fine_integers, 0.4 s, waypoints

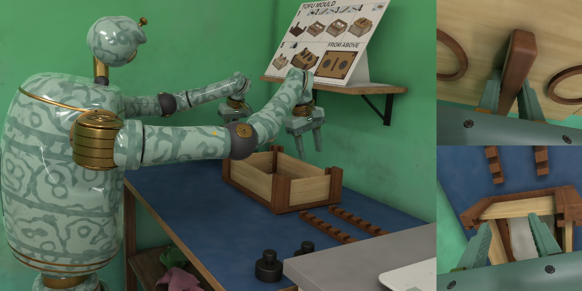R 696 -67 1009, 29 5 -96, -94 -17 -29, 50. L 608 430 968, -5 34 -94, -99 -17 -1, 22. Base. Camera 91 -1130 1307, 28 93 -23, 96 -29 2
69644,-6747,100903,-22248,18631,-2774,4999,60849,43021,96803,-22126,18578,3841,2185,0,0,0

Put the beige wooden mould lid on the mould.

69650,-6775,100958,-22238,18628,-2781,4999,61315,32387,98007,-16957,22960,2957,0,2,3,0
